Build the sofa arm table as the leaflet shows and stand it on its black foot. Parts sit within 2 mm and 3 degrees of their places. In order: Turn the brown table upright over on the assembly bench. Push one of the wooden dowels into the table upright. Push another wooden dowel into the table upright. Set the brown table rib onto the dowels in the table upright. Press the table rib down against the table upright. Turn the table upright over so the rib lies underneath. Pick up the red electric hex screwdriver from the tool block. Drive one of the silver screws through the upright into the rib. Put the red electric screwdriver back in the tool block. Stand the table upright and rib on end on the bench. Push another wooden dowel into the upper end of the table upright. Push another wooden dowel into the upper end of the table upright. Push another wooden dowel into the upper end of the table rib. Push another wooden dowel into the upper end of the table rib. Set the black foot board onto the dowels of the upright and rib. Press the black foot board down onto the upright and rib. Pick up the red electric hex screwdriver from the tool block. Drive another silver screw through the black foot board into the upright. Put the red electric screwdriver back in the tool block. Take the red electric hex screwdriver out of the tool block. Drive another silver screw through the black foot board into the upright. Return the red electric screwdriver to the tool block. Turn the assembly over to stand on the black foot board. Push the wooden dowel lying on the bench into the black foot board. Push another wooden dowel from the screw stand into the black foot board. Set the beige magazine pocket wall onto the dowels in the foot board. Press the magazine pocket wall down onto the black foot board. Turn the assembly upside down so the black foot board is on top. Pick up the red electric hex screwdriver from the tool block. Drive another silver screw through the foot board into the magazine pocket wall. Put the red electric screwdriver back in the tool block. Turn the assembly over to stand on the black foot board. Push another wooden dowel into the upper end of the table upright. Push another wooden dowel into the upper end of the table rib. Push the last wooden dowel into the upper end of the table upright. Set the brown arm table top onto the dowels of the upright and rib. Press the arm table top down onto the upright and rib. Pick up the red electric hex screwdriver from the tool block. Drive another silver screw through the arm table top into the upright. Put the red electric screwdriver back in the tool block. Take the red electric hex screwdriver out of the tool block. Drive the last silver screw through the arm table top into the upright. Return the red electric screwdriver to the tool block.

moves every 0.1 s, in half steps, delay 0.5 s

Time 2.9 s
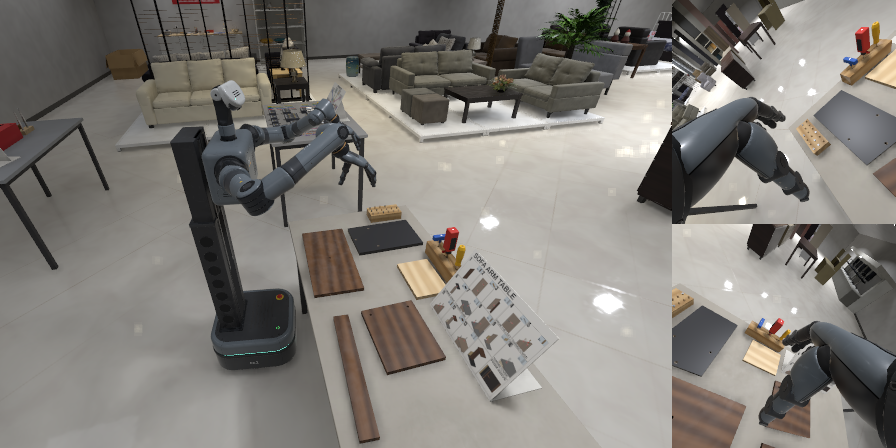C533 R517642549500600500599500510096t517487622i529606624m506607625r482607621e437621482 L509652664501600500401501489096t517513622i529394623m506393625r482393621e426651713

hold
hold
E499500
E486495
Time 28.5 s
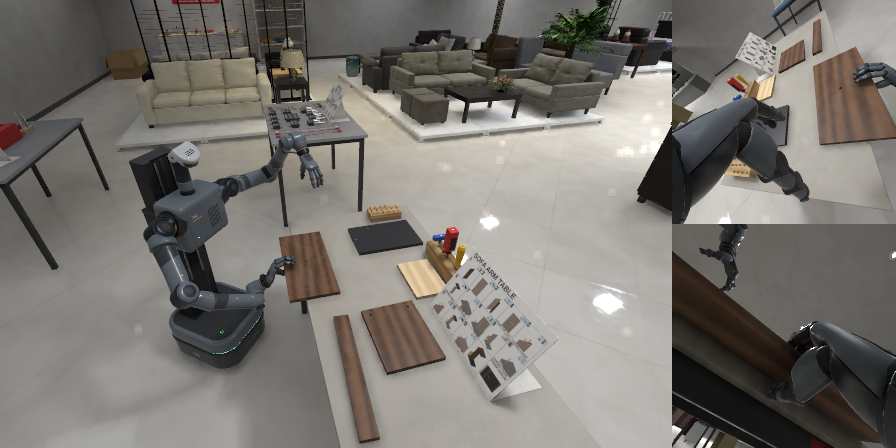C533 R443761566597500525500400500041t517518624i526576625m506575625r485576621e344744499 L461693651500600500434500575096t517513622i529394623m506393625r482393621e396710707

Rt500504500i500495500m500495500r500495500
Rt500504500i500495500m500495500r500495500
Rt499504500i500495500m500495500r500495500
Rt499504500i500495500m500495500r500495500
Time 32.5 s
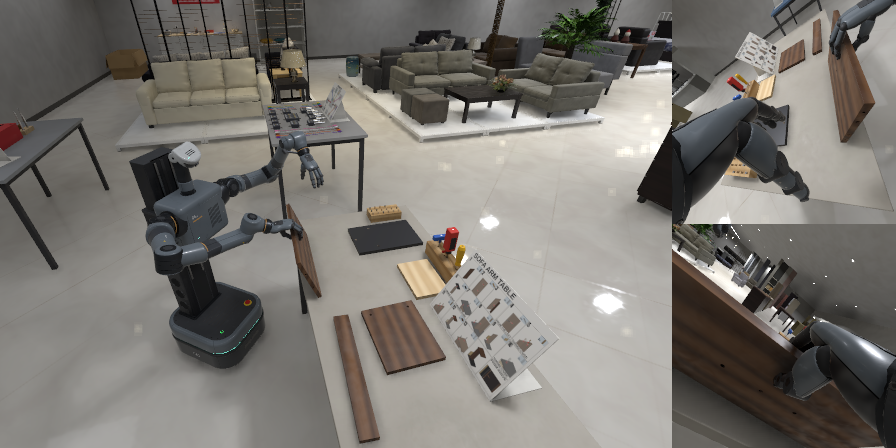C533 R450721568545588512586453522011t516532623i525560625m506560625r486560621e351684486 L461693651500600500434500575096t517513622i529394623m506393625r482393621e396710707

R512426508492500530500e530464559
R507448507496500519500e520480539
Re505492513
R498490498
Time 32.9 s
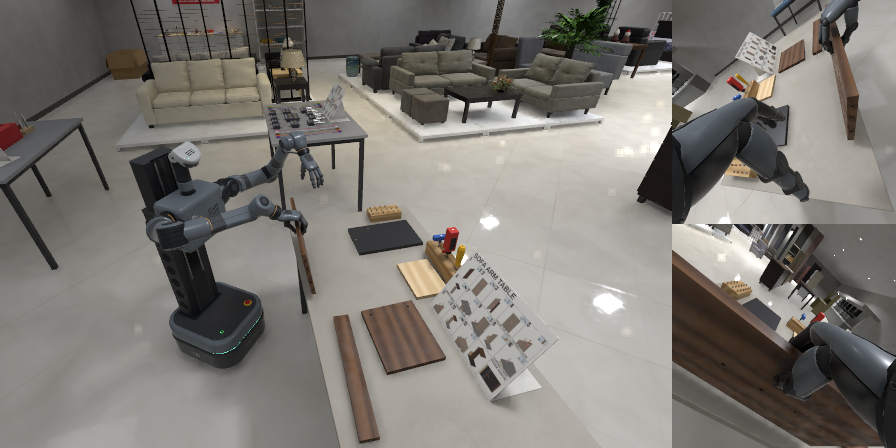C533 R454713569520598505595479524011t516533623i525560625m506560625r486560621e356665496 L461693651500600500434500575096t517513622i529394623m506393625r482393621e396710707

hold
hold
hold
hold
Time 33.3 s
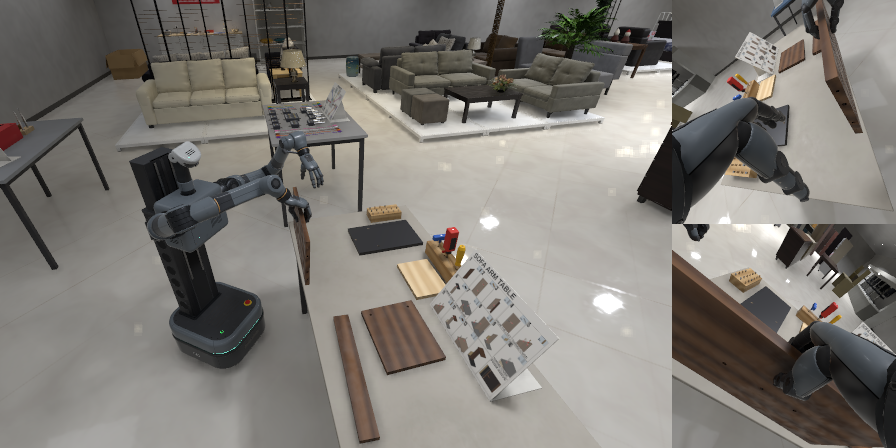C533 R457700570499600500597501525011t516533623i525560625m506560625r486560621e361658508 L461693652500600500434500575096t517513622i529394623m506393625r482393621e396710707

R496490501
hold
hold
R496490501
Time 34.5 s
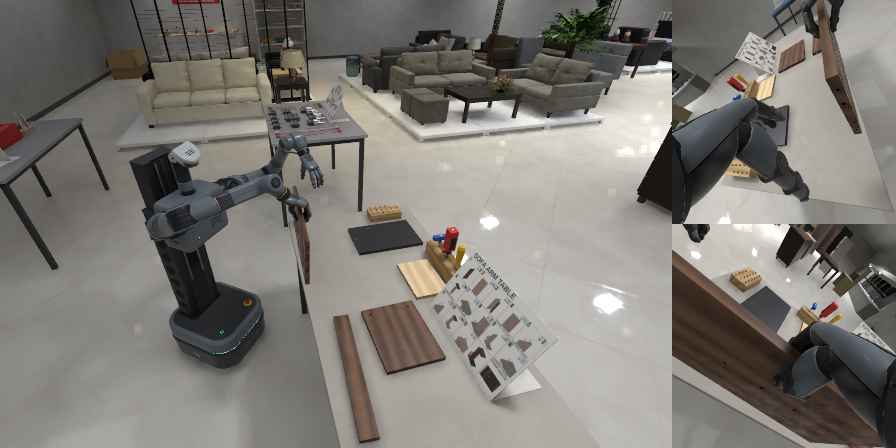C533 R456699570500600500597500525011t516533623i525560625m506560625r486560621e361657507 L461693651500600500434500575096t517513622i529394623m506393625r482393621e396709707

R496446501e500454502 L496452501e502456500
R498438500e501452504 L496448501e502450500
R498436500e501452504 L498446500e502448500
R496442501e498454502 L498448500e502452500
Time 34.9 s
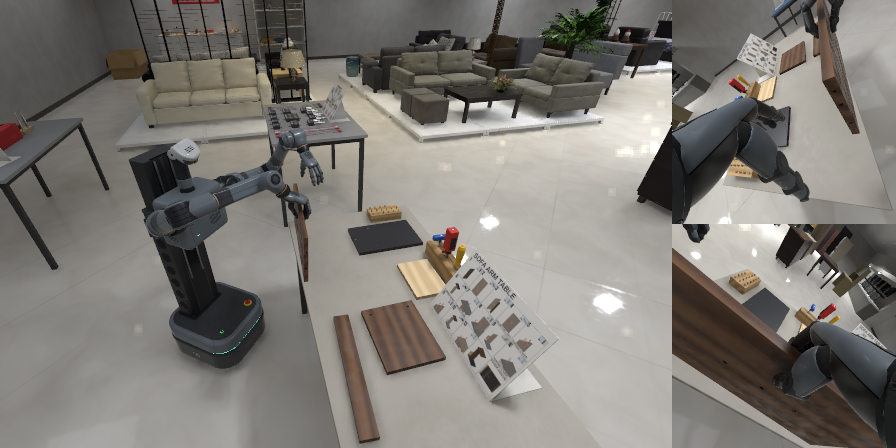C533 R456695570500600500597500525011t517532623i525560625m506560624r486559620e361653507 L461689651500600500434500575096t517513622i529394623m506393625r482393621e396705707

R496450501e498456502 L496456501e502458500
R496452501e500458502 L496458501e500460500
R498450500e500458502 L498458500e500460500
R496452501e500458502 L498460500e500460500
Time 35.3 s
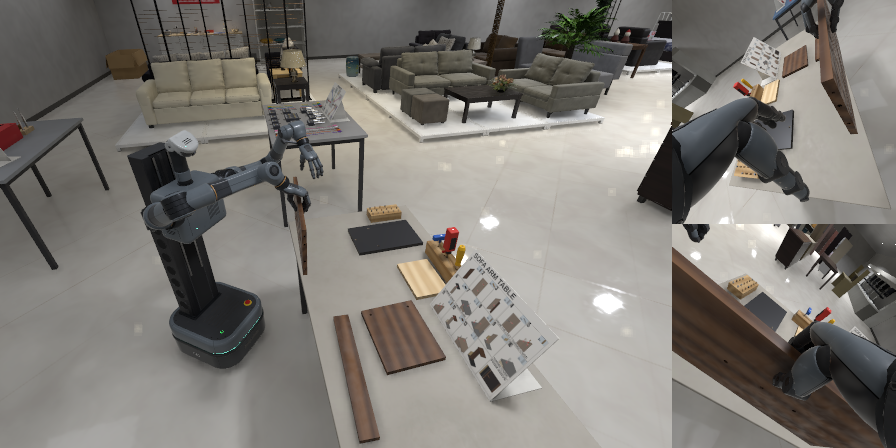C533 R456685570500600500597500525011t517532623i525560625m506560624r486559620e361644508 L461679651500600500434500575096t517513622i529394623m506393625r482393621e397696707

R496452501e500458502 L496458501e500460500
R496452501e500458502 L496458501e500460500
R496452501e500458502 L496460501e500462500
R496450501t507544474i498472486r500496499e500458502 L496458501e500460500
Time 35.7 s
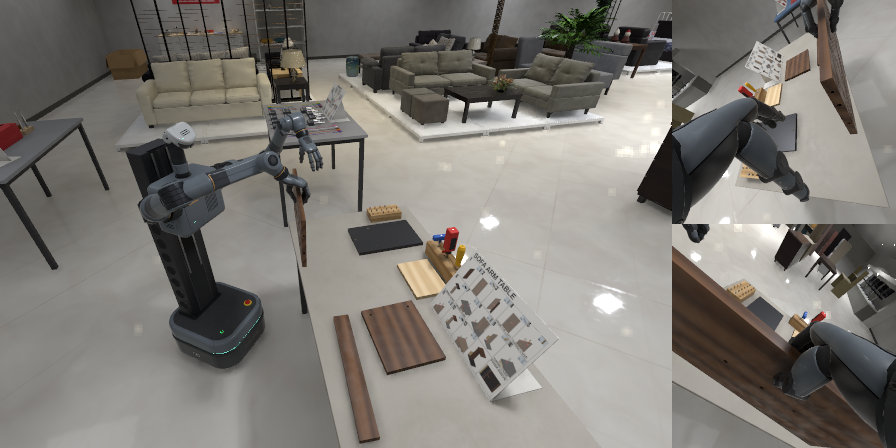C533 R456675570500600500597500525011t517532623i525560625m506560624r486559620e361634508 L461669651500600500434500575096t517513622i529394623m506393625r482393621e397686707

R498450500e500458502 L496458501e500458500
R498452500e500458502 L496458501e500460500
R496454501t507544474r500494498e500458502 L498460500e500462500
R496452501e500458500 L498460500e500462500
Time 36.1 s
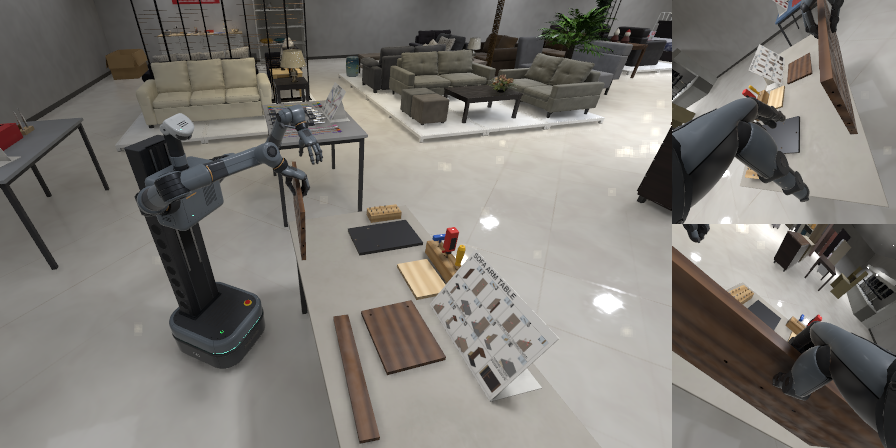C533 R456666570500600500597500525011t517532623i525560625m506560624r486559620e361625508 L461660651500600500434500575096t517513622i529394623m506393625r482393621e397677707

R496448499e500456502 L496456501e500458500
R496448501e498456502 L496456501e500458500
R496450501e500458502 L496458501e500460500
R496450501e500458502 L496458501e500458500
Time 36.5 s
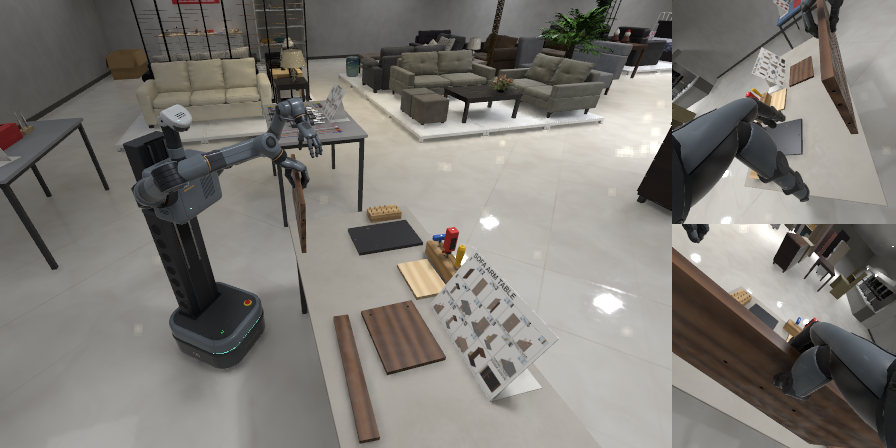C533 R456657570500600500597500525011t517532623i525560625m506560624r486559621e361617508 L461651651500600500434500575096t517513622i529394623m506393625r482393621e397668707

R496452501e500458502 L496458501e500460500
R496452501e500458502 L496460501e500460500
R496450501e500458502 L496458501e502460500
R496450501e500456502 L496458501e502460500
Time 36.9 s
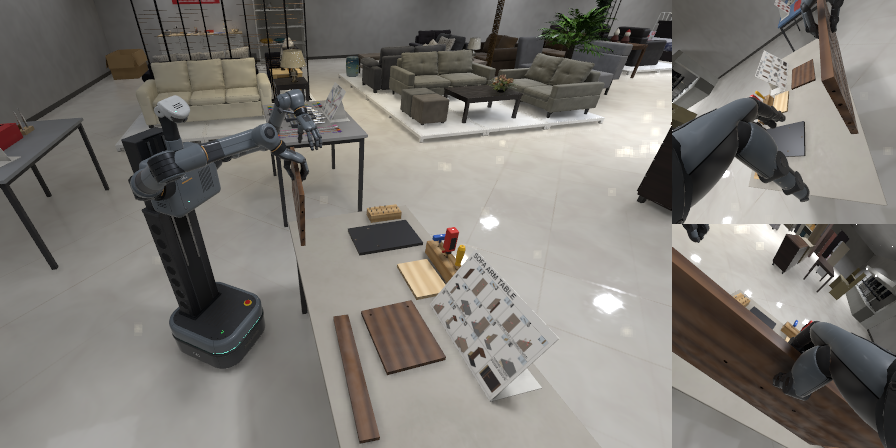C533 R456648570500600500597500525011t517532623i525560625m506560624r486559621e361607508 L461642651500600500434500575096t517513622i529394623m506393625r482393621e397659707

R496450501e500456502 L496458501e500460500
R496452501e500458502 L496458501e500460500
R496452501e500458502 L498458500e500460500
R496448501e500456502 L498456500e500458500
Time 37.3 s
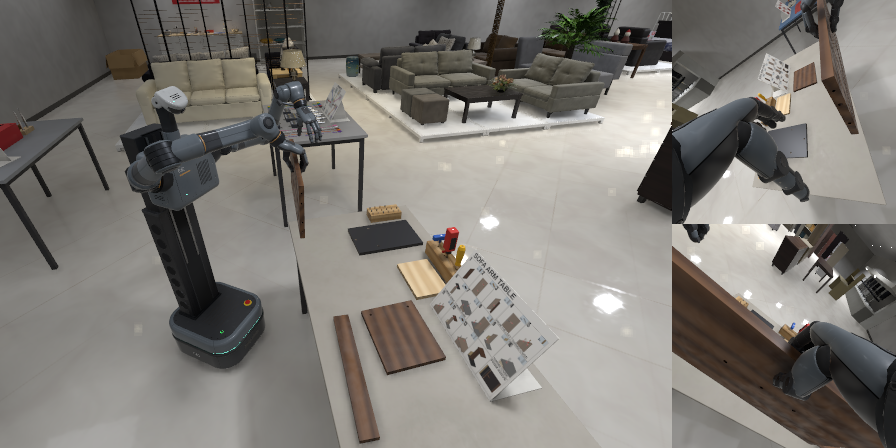C533 R456640570500600500597500525011t517532623i525560625m506560624r486559621e361599508 L461634651500600500434500575096t517513622i529394623m506393625r482393621e397650707

R496448501e500456502 L496456501e500456500
R496450501e500456502 L494458499e500458500
R496450501e500456502 L496456499e500458500
R496448501e500456502 L496454501e502458500
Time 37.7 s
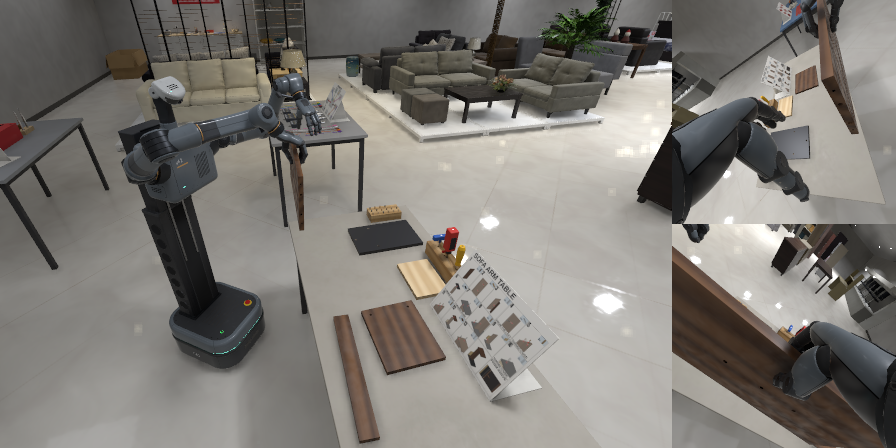C533 R456630570500600500597500525011t517532623i525560625m506560624r486559621e361587508 L461623652500600500434500575096t517513622i529394623m506393625r482393621e397639707

R496448501e498456502 L496456501e500458500
R496450501e498456502 L496460501e500460500
R496456501e500458500 L496464501e500464500
R496462501e500460500 L496468501e498468500
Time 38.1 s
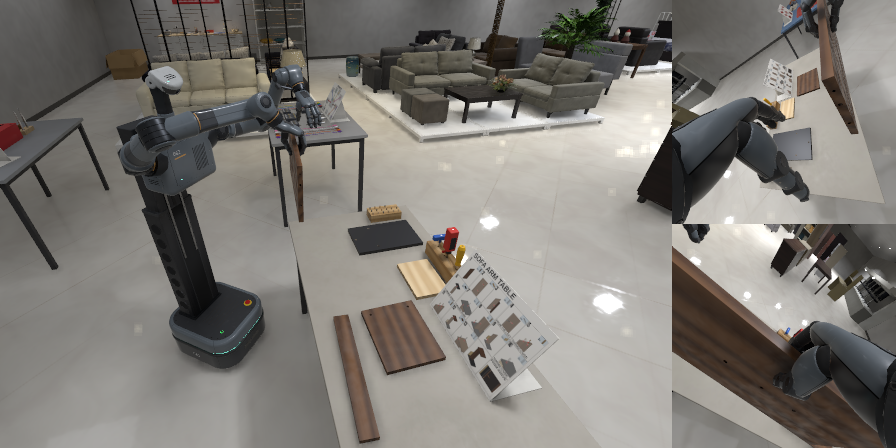C533 R456620570500600500597500525011t517532623i525560625m506560624r486559621e361578508 L461614651500600500434500575096t517513622i529394623m506393625r482393621e397630707

R496470499e500468500 L496476501e498476500
R496476499e500484500 L496484501e500486498
R496482501e500492500 L496490501e500492500
Rt506544475e500496502
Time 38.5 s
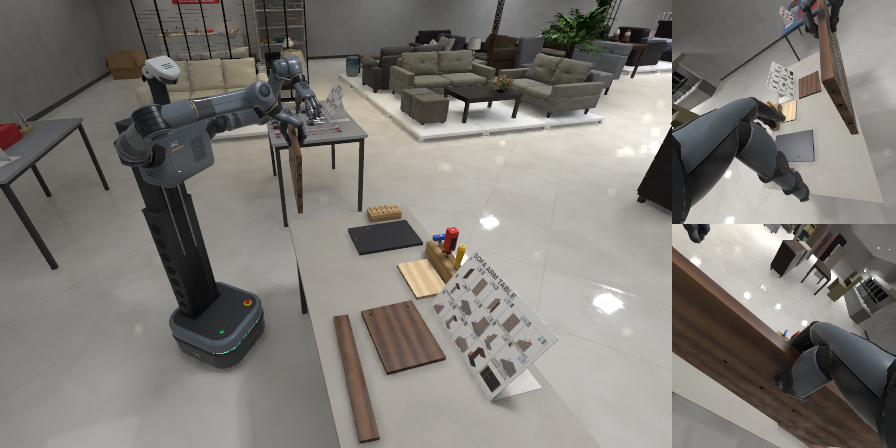C533 R456612570500600500597500525011t517532623i525560625m506560624r486559621e361571508 L461606651500600500434500575096t517513622i529394623m506393625r482393621e397623707

hold
hold
hold
B502500505
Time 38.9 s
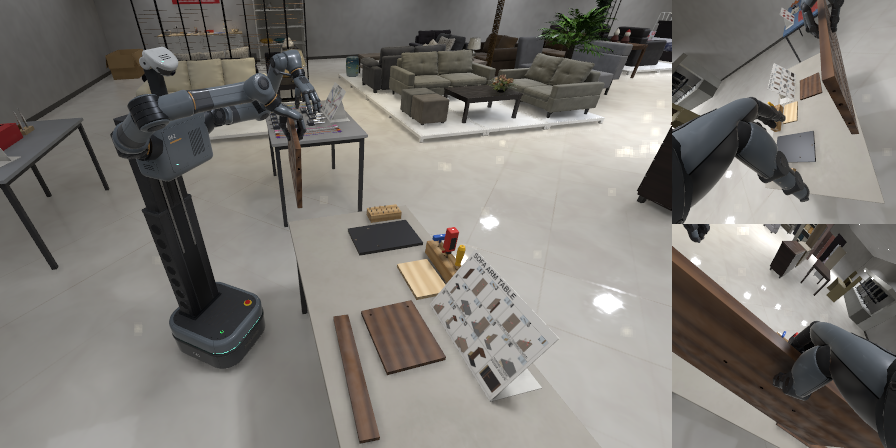C533 R456607570500600500597500525011t517532623i525560625m506560624r486559621e361565507 L461601651500600500434500575096t517513622i529394623m506393625r482393621e396618707

B510500517
B520501534
R507494507 L505502505 B528501544
L509506509 B534501548
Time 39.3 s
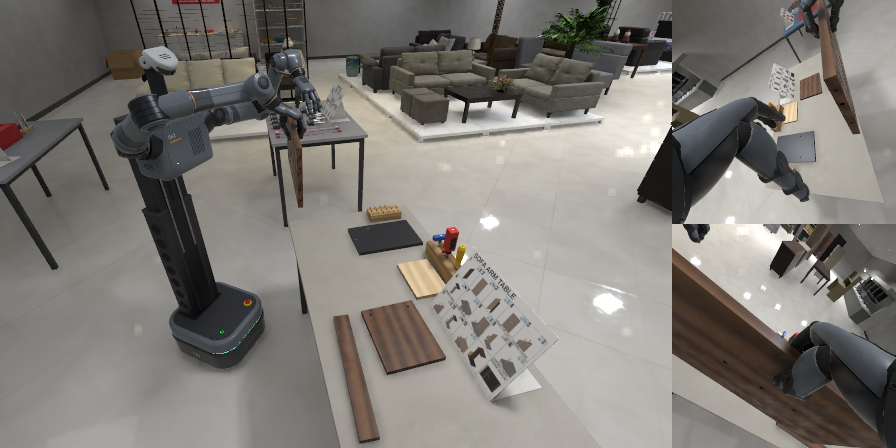C533 R456607570500600500597500525011t516532623i525560625m506560624r486559621e361565507 L461601651500600500434500575096t517513622i529394623m506393625r482393621e396617707

L506504506 B537501551
R498492498 B536501553
R490488498 B531500547
B522500533
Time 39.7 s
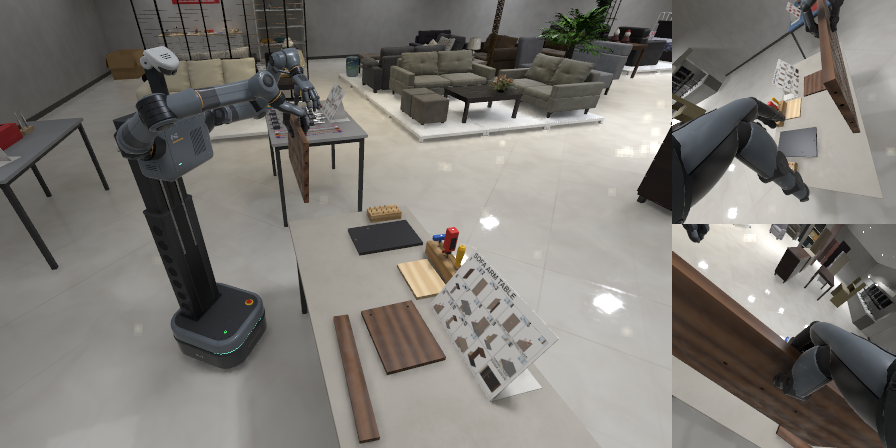C533 R463606581500600500594500534011t516532623i525560625m506560624r486559621e380565511 L460600662501600500427500568096t517513622i529394623m506393625r482393621e391617713

B513499518
R486486496 L488494497 B504499506
R489486491 L491494491 B500499504
R491488489 B499499512
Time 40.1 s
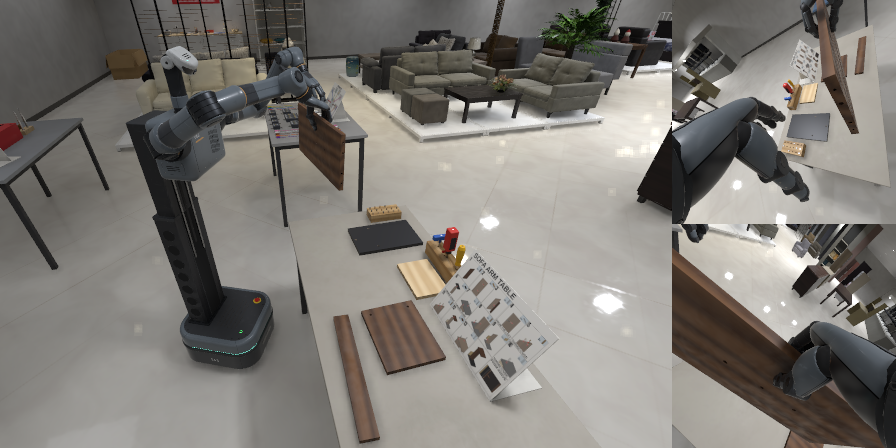C533 R481608601499600500588500548011t516532623i525560625m506560624r486559621e404565517 L465601681500600500417500556096t517513622i529394623m506393625r482393621e388618719

B499499521
L497500506 B499499529
R496492512 B500499534
B500499539
